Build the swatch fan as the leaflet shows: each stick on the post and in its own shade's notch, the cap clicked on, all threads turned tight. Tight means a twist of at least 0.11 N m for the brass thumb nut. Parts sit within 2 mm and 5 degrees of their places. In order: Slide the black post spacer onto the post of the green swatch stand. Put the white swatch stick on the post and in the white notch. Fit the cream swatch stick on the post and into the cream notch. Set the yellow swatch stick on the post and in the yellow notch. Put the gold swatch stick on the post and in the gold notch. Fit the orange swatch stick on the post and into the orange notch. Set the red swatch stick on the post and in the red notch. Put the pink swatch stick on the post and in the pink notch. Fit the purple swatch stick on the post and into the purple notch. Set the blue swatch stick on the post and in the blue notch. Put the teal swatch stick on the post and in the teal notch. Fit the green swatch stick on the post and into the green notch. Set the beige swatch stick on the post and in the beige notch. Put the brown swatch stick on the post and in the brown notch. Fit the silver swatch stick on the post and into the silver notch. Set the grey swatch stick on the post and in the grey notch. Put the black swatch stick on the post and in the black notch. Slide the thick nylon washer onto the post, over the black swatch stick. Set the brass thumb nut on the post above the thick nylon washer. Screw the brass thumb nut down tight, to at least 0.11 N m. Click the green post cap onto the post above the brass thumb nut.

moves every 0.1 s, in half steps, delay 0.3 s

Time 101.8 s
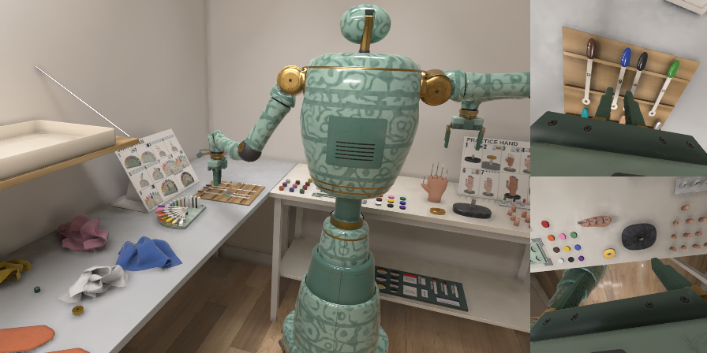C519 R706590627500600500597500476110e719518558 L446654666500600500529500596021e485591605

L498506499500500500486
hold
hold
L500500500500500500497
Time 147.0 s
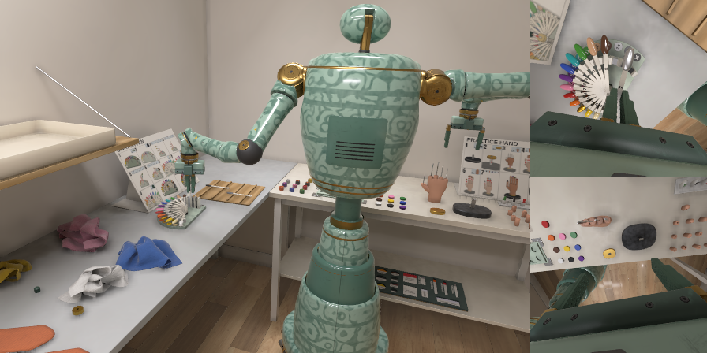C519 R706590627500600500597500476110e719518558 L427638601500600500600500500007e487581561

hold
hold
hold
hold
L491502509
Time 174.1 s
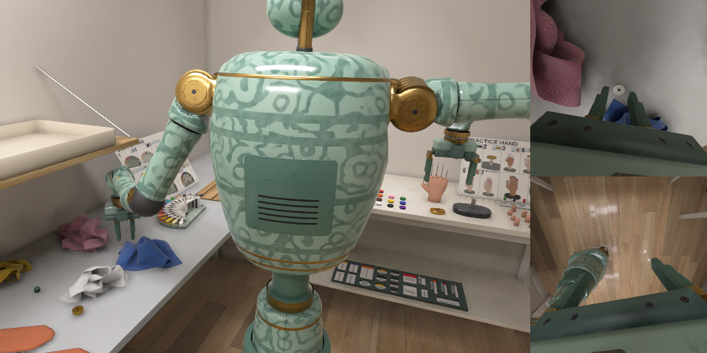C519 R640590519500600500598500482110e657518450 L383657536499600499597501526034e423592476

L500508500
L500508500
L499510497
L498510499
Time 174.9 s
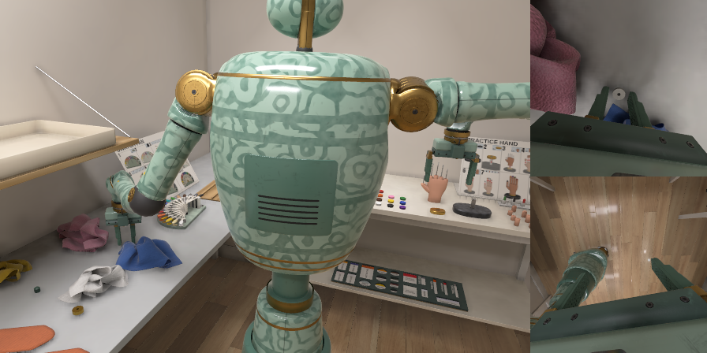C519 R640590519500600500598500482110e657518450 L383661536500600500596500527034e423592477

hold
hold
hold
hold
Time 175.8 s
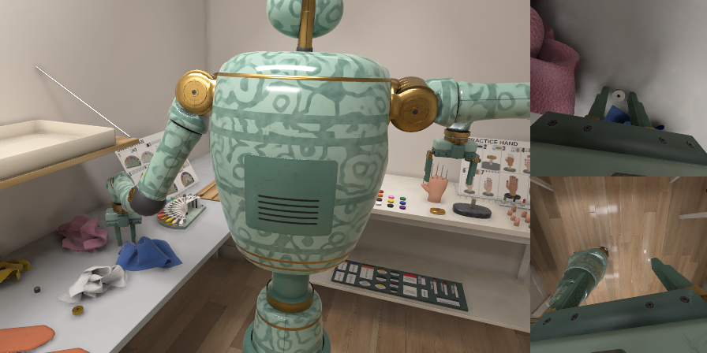C519 R640590519500600500598500482110e657518450 L383661536500600500596500527034e423592477

hold
L500500500500500500494
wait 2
L500486500
L502472501
L516454508
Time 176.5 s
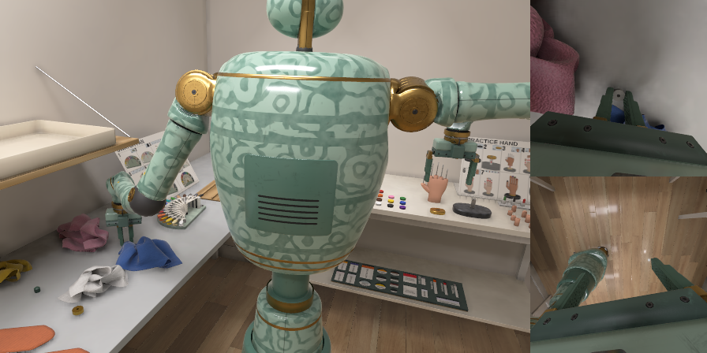C519 R640590519500600500598500482110e657518450 L383661536500600500596500527020e423592477

L537444515
L568442530
L594446544
L603450558
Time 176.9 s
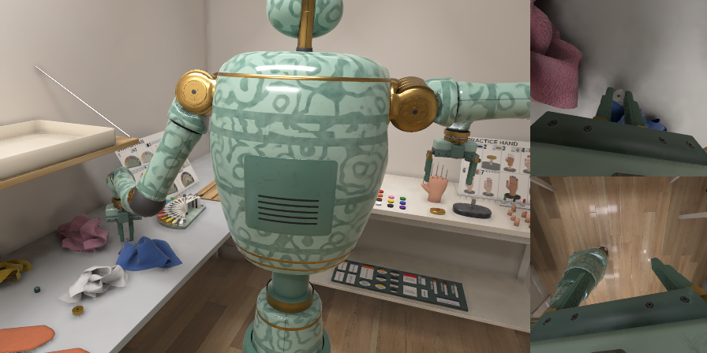C519 R640590518500600500598500482110e657518450 L385654537500600500596500527020e424593476

L601454568e549520554
L584460584e545512579
L567464602
L546472617
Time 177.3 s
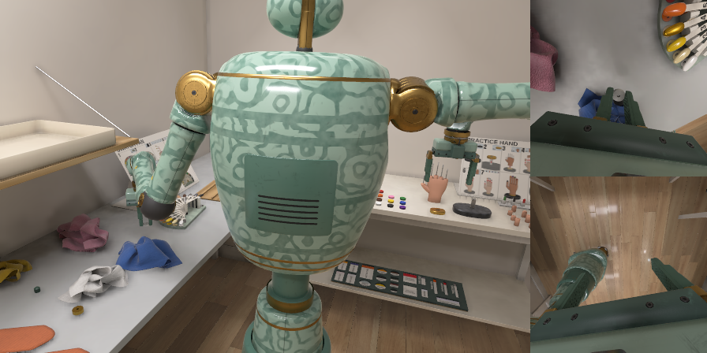C519 R641590518500600500598500482110e657518450 L404643547499600500596500527020e433597482

L532480624501500498500
L519488628
L512496625
L508498614
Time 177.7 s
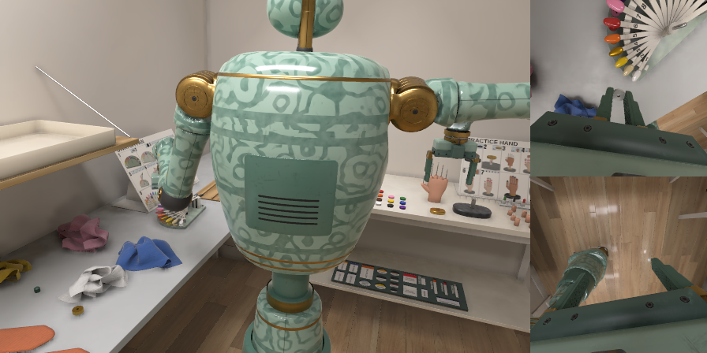C519 R641590519500600500598500482110e657518450 L417636569500600499596500527020e437594504

L507500594
L504500566
L501500540
L500500518
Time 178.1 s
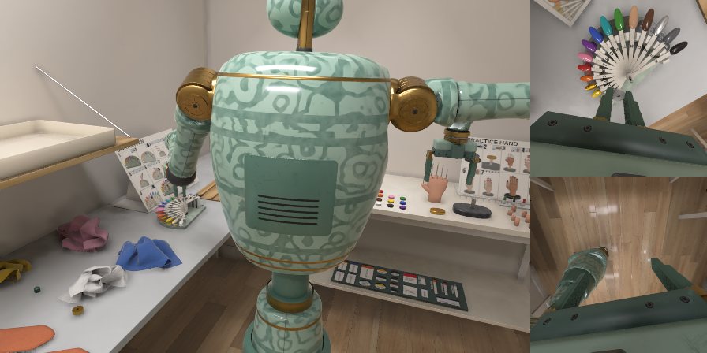C519 R640590519500600500598500482110e657518450 L420635594500600499596500527020e436582525

hold
hold
hold
hold
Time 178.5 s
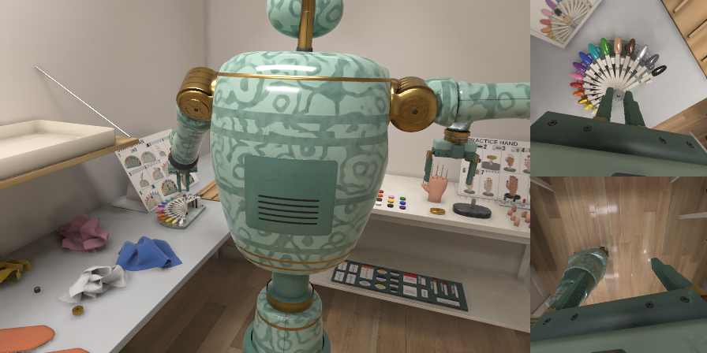C519 R640590519500600500598500482110e657518450 L420635601500600500596500526020e436577530

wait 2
L503504488
L507508477
L510510469
L509510471
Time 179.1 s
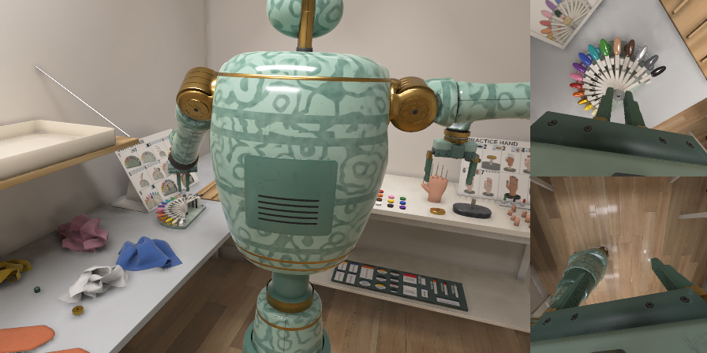C519 R641590519500600500598500482110e657518450 L421635600500600500596500526020e436578529

L507512481
L501514494
L500514500
L500516500
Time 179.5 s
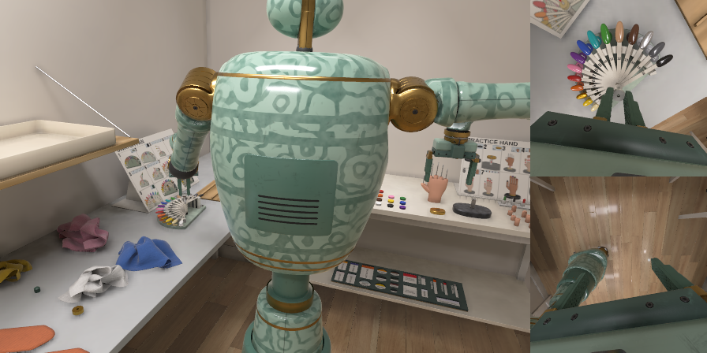C519 R641590518500600500598500482110e657518450 L422638595500600500596500527020e437583524

L498522499
L498528499
L500524500
L500518500500498500513
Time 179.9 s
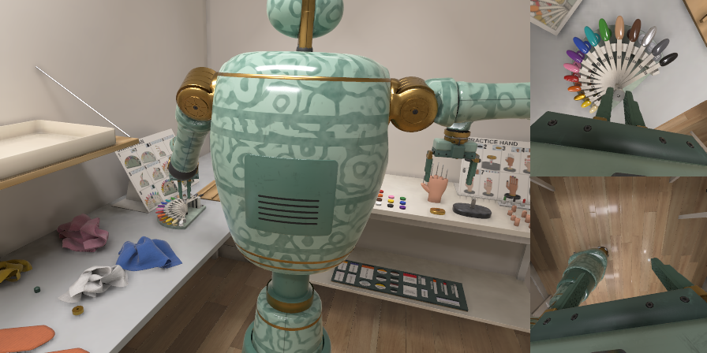C519 R641590519500600500598500482110e657518450 L422642595500600500596500526020e437583524

hold
hold
hold
hold
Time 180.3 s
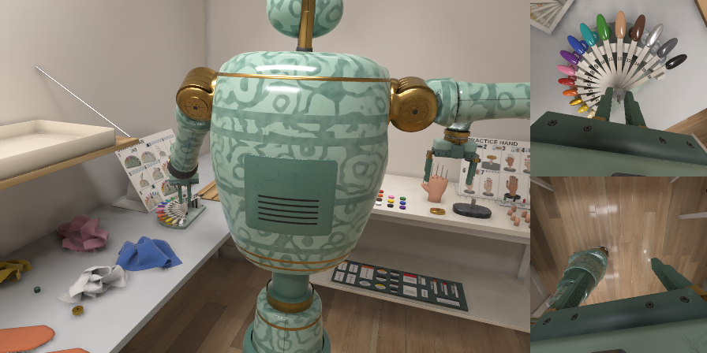C519 R640590519500600500598500482110e657518450 L422646595500600500596500527033e437583524

hold
L500488500
L499474497
L499464484
L497460463500500500506
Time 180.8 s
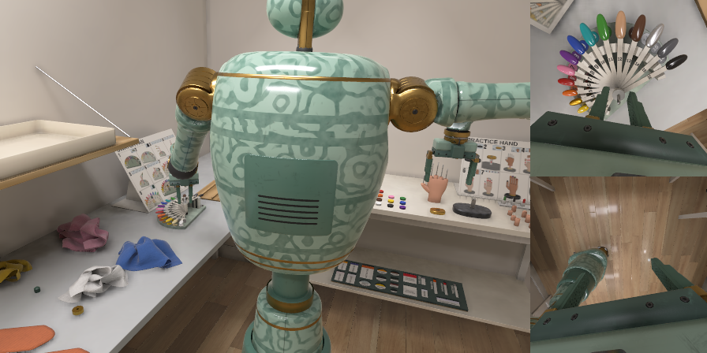C519 R640590519500600500598500482110e657518450 L422645595500600500596500527033e437583524

L496470429
L492484399
L487496379
L486502371
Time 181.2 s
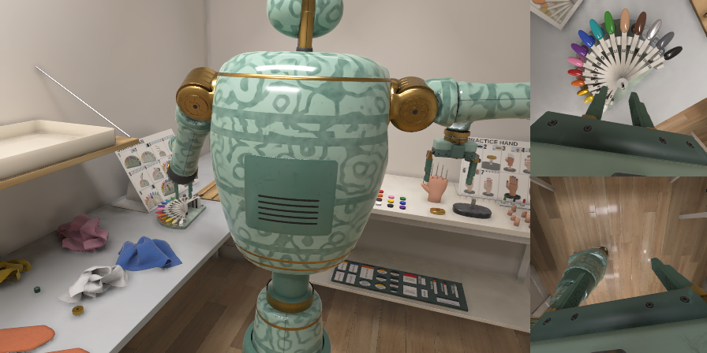C519 R641590519500600500598500482110e657518450 L422637585500600501596500527039e437588517

L483504368497502501500e502532384
L478504368
L474504368
L471506369
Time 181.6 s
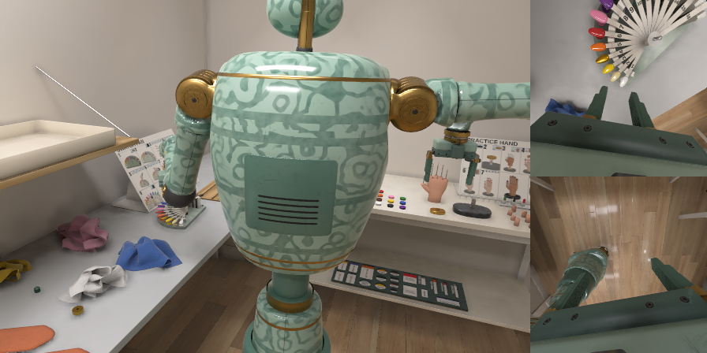C519 R641590519500600500598500482110e657518450 L419637562500600501596500527039e439597494

L468504372
L465504373
L462504374e507478391
L460504375e515472399
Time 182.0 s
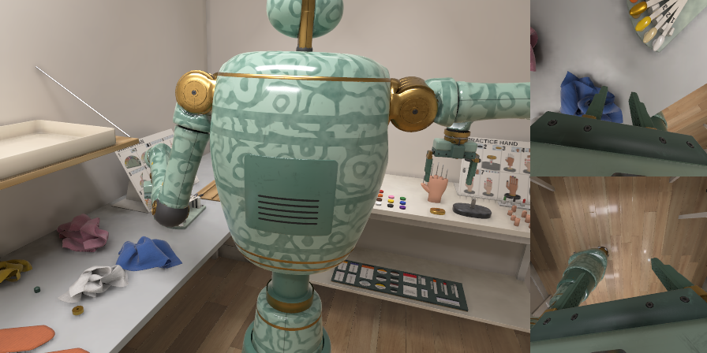C519 R640590519500600500598500482110e657518450 L413638535500600501596500527039e438598469

L460502375e518466402
L459502377e520464410
L459502377e523462418
L458502378e525460428
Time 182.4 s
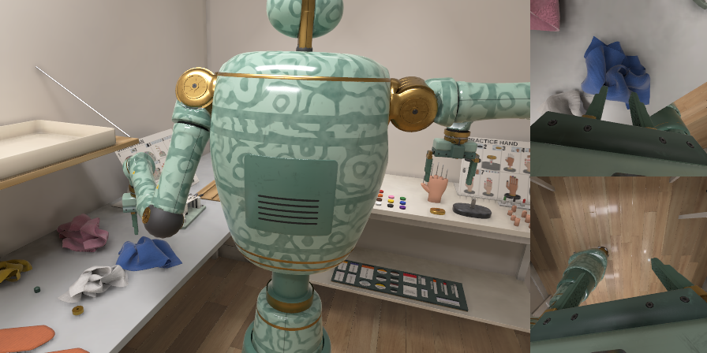C519 R640590518500600500598500482110e657518450 L403639506501600500596499527039e441592447

L459502377499502502500e526460435
L459504377e527462444
L460504379e522464453
L460506379e518468462
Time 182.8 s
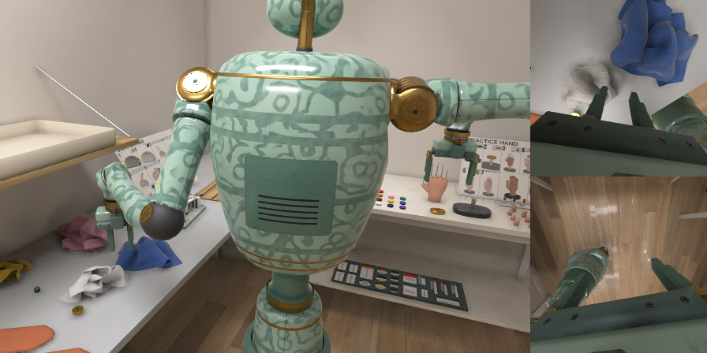C519 R640590518500600500598500482110e657518450 L396639483500600500596500527039e446584431

L462516385e514476476
L466532400e508488488
L475550431e502506505
L486562460
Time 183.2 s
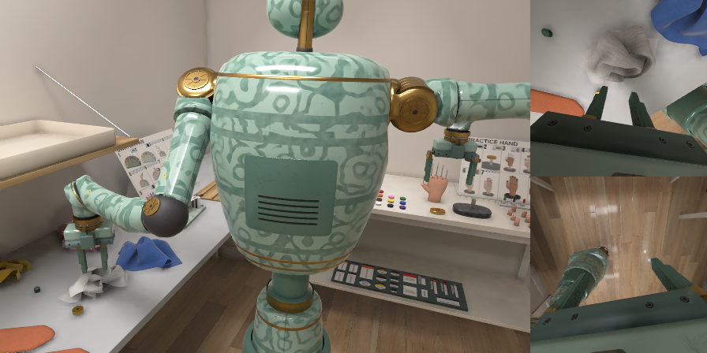C519 R640590518500600500598500482110e657518450 L387641458500600500596500527039e450577423

L493554486
L498538499
L501520503
L501506503
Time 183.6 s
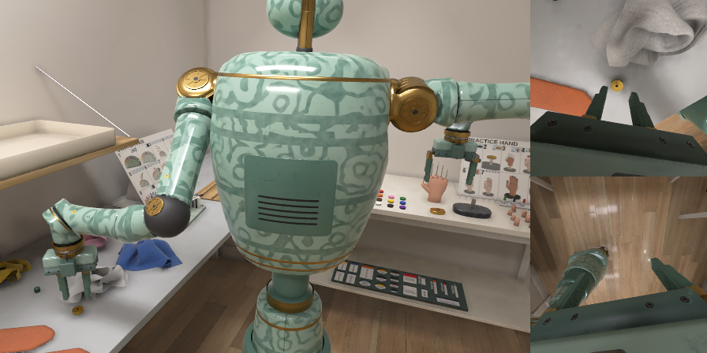C519 R640590518500600500598500482110e657518450 L384652447500600501596499527039e450579424

hold
hold
hold
hold
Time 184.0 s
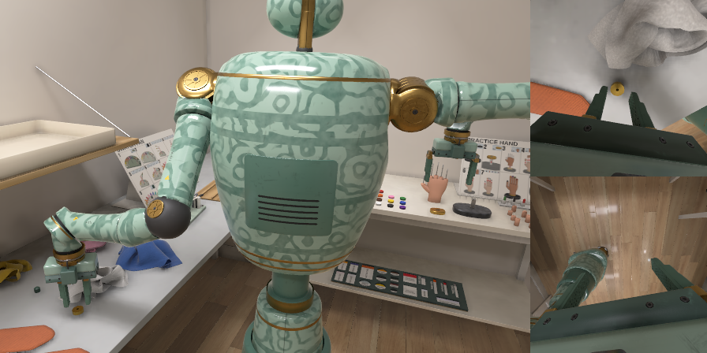C519 R640590518500600500598500482110e657518450 L384655447500600500596500526039e450580425

hold
L498502499
L496506498
L496510498
L499510497
L500510500
L500510500
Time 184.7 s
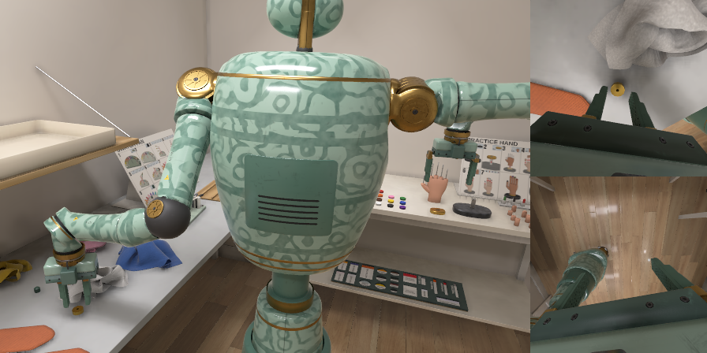C519 R640590518500600500598500482110e657518450 L384655447500600500596500526039e449580426

L500510500
L500510500
L500510500
L500510500
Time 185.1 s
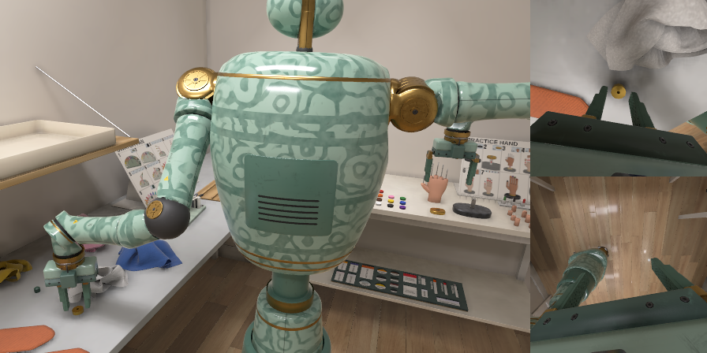C519 R641590518500600500598500482110e657518450 L384658447500600500596500526039e449581427

L500510500
L498510499
L498508499
L500508500
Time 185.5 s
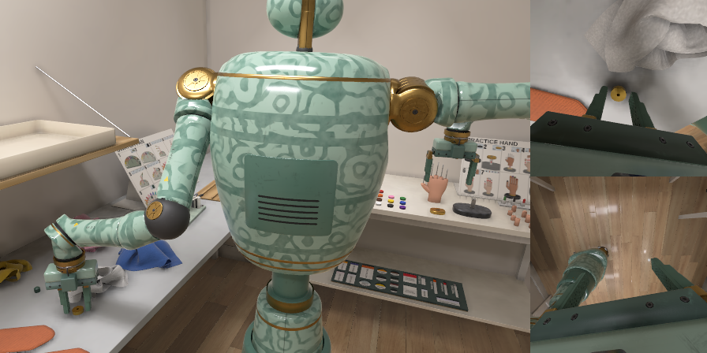C519 R640590518500600500598500482110e657518450 L384660447500600500596500526039e449582428

L500510500
L500500500
hold
hold
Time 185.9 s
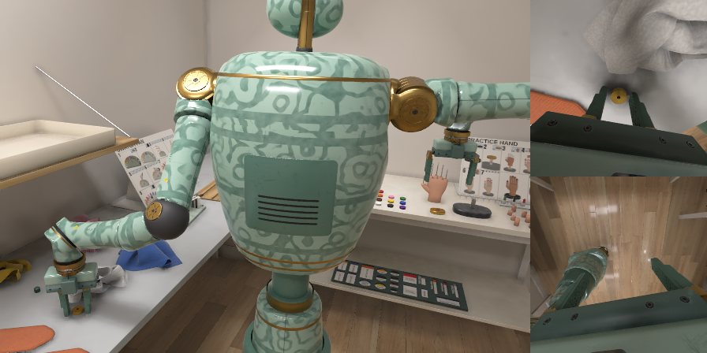C519 R641590518500600500598500482110e657518450 L384662447500600500596500526039e448582428

hold
hold
hold
hold
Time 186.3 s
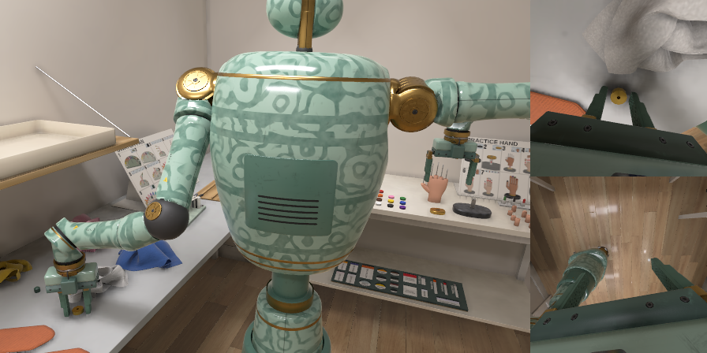C519 R641590518500600500598500482110e657518450 L384662447500600500596500526039e448582428

hold
L500498500500500500483
hold
hold
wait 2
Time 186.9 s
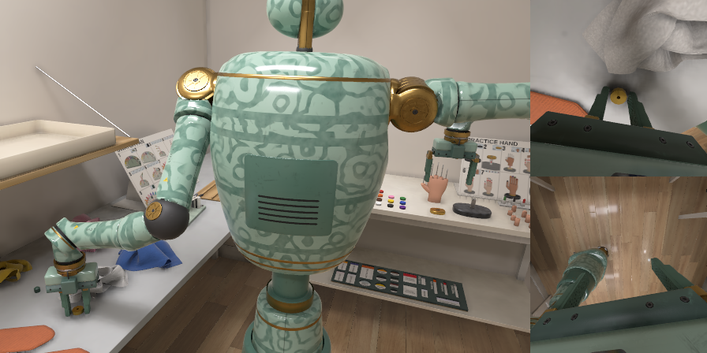C519 R640590518500600500598500482110e657518450 L384661447500600500596500526025e448582428

L500500500500500500495
hold
hold
L500488500
L500472500
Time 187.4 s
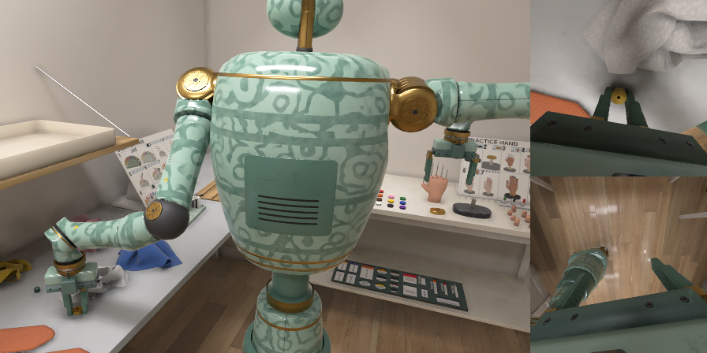C519 R641590518500600500598500482110e657518450 L384661447500600500596500526024e449582428

L503448504500498500500
L506430512500496500500
L513424533500492500500e507482481
L521432559501486498500e502492492
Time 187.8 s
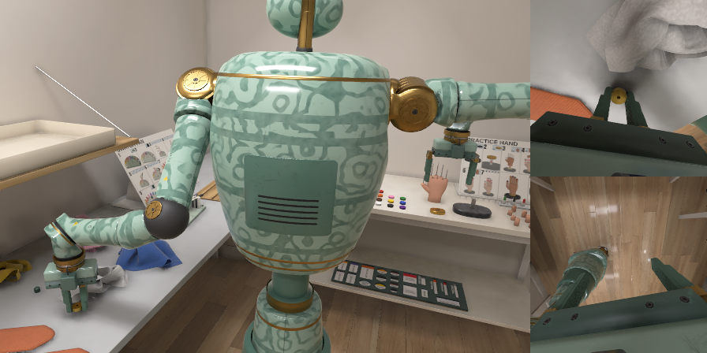C519 R640590518500600500598500482110e657518450 L384656447500600500596500527024e449580426

L530452587501476498500e498508508
L537474608501470498500e492524525
L540490621501468498500e490536540
L541496623501466498500e487542551
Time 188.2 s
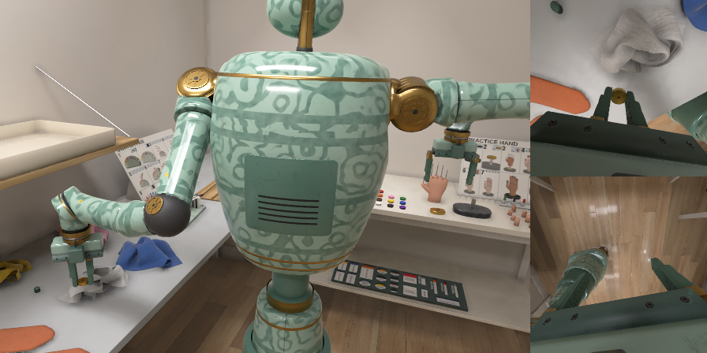C519 R641590518500600500598500482110e657518450 L388642458500600500593500537024e450578424

L542498622501466498500e487544560
L541498619503466499500e488544567
L541498619503466499500e491546575
L540498621500466500500e495544586
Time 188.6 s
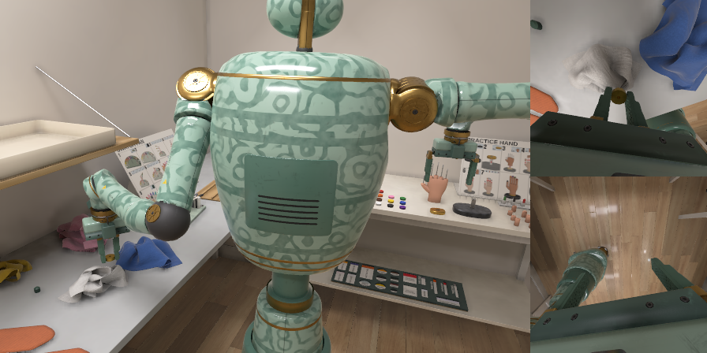C519 R640590518500600500598500482110e657518450 L396640484500600499582500558024e448586434

L540498621500466500500e500542598
L540498621503466499500e507538603
L541498619503468499500e513534608
L538496620501470498500e515524613
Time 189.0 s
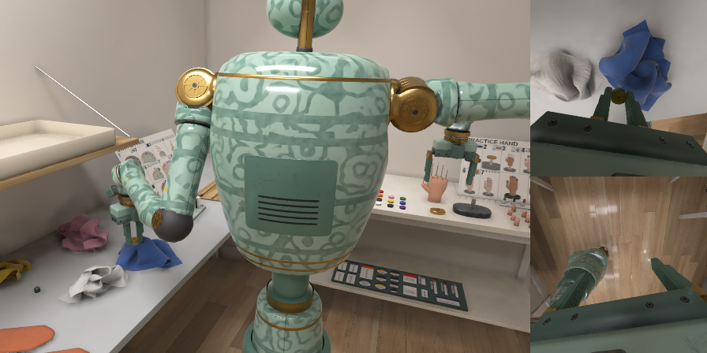C519 R640590519500600500598500482110e657518450 L405640509500600499565501576024e447596452

L536496621500472500500
L533496622502474501500
L533496622503480499500
L529494622503486499500
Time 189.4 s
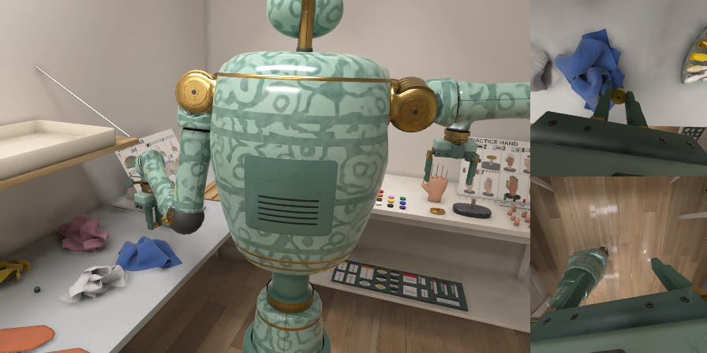C519 R641590519500600500598500482110e657518450 L413640535500600499547500588024e450601475

L523492624500490500500
L513492626502488501500e477472600
L503496625503480499500e469462598
L494498621503472499500e466450599
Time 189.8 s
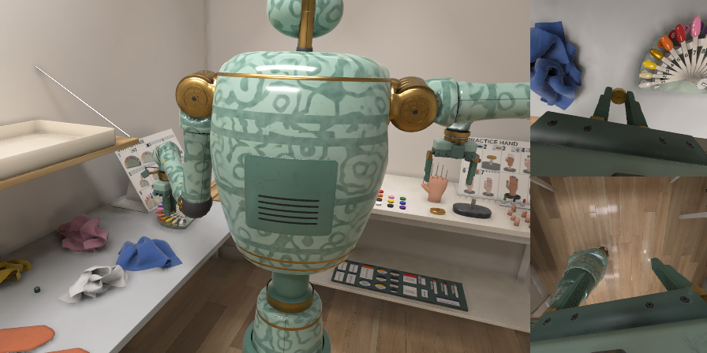C519 R641590518500600500598500482110e657518450 L420638564500600499536501593024e451599498

L488498609503470499500e470446592
L486498591503470499500e473446576
L489500561503478499500
L492500536503486499500
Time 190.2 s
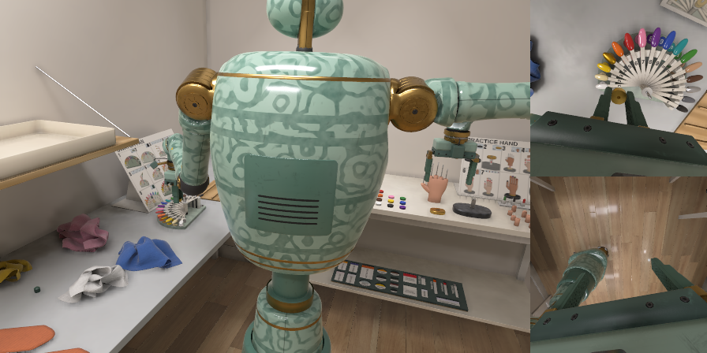C519 R640590519500600500598500482110e657518450 L418638588500600499517501599024e445589519

L497502516
L498500504502498501500
hold
hold
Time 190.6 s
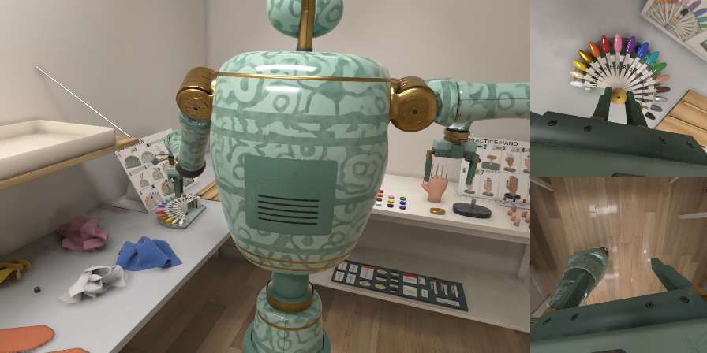C519 R640590519500600500598500482110e657518450 L417638595501600500508500600024e442582527

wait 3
L510500498
L521498497
L526498497
L524498496
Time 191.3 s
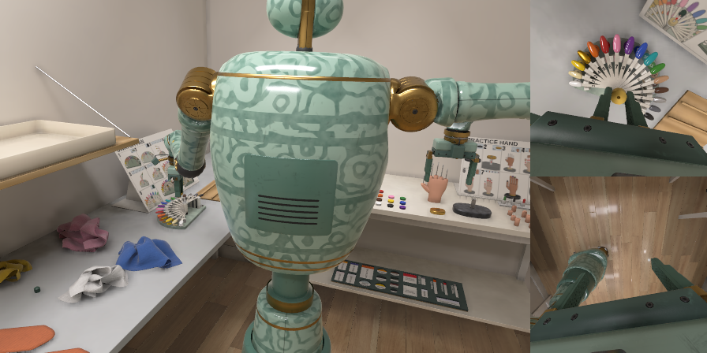C519 R640590519500600500598500482110e657518450 L417638595500600500508500600024e442583527

L516504499
L504510500
L500514500
L500516500
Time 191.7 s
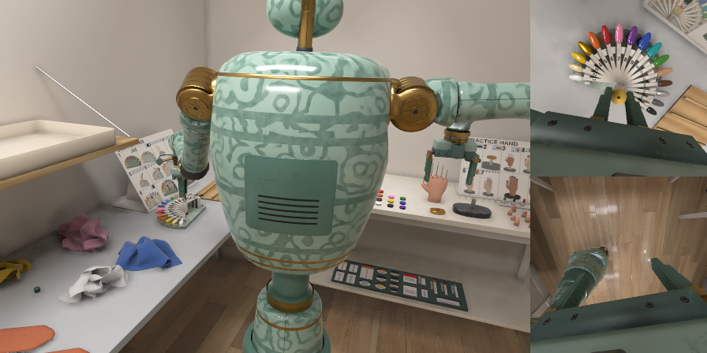C519 R641590519500600500598500482110e657518450 L423638595500600500508500600024e446584526

L501522498
L498524499
L498516499
hold
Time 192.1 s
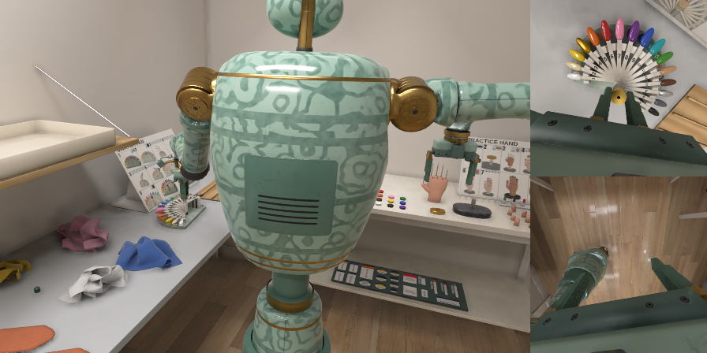C519 R641590519500600500598500482110e657518450 L423641595500600500508500600024e445584526

hold
hold
L498500499500522500500
L498500499500548500500
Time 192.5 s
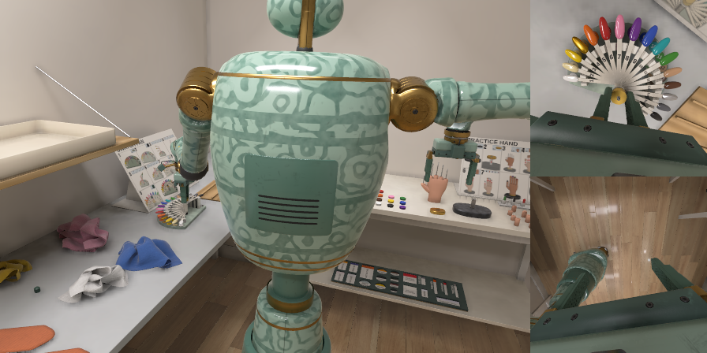C519 R641590519500600500598500482110e657518450 L423644595500600500508500600024e444584526

L498500499500576500500
L498500499499598502500
L498500499499610502500
L498500499499610502500
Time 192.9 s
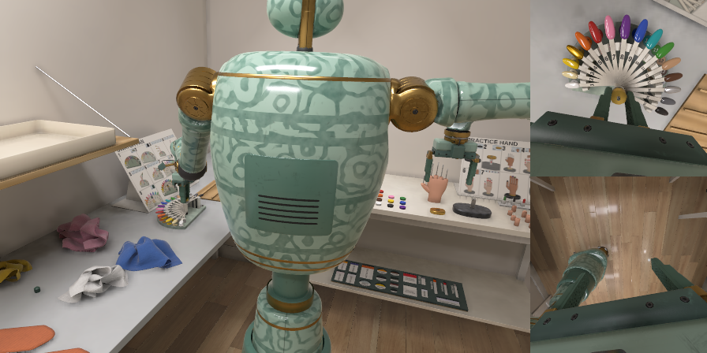C519 R641590519500600500598500482110e657518450 L423644595501600500538500592024e442584525

L500500500500610500500
L500500500500612500500
L500500500501612503500
L500500500501610503500
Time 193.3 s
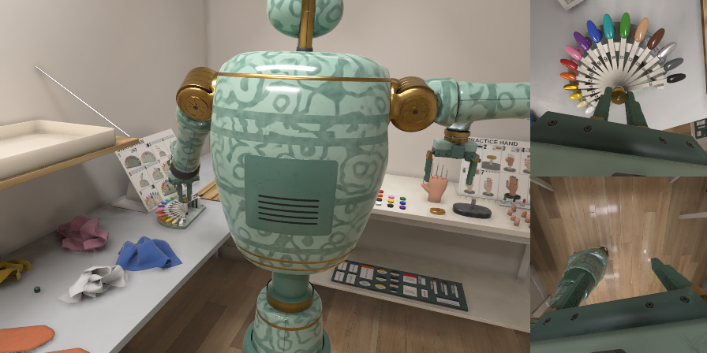C519 R641590519500600500598500482110e657518450 L423644595501600500596499529024e437583524

L500500500500610500500
L500500500500610500500
L500500500502610501500
L502500501502610501500
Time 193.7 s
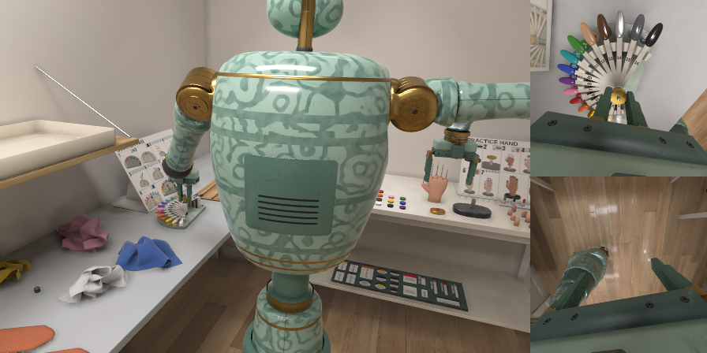C519 R640590519500600500598500482110e657518450 L422644595501600500587499451024e432581523

L502500501501612503500
L502500501501610503500
L502500501500610500500
L502500501500610500500
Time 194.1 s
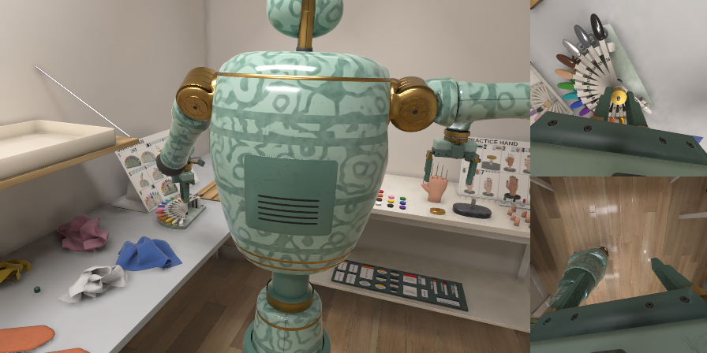C519 R640590518500600500598500482110e657518450 L422644595500600500535500406024e428579523

L504502502500612500500
L504502502500610500500
L504502502502610501500
L504502502502608501500
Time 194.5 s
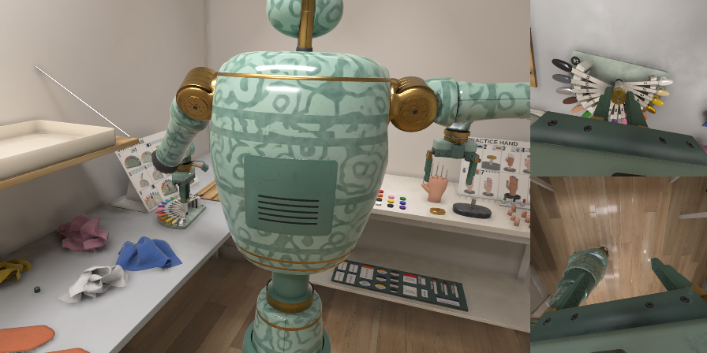C519 R640590518500600500598500482110e657518450 L422644595500600499448499414024e425577523

L504502500501588498500
L504502500501564498500
L504502500500534500500
L504502500500512500500
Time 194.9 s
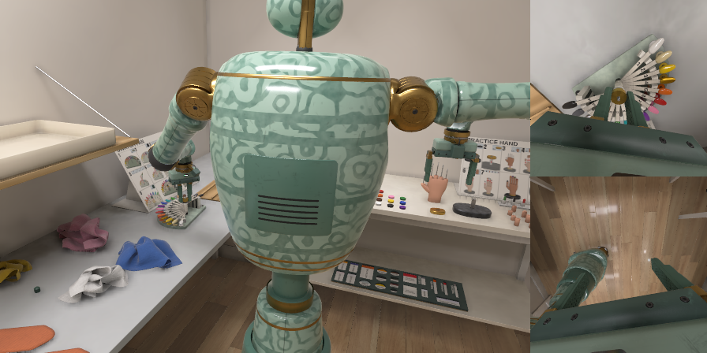C519 R640590518500600500598500482110e657518450 L422644595500600500407500462024e422576523

hold
hold
L504500502501478498510
L504498502501452498500
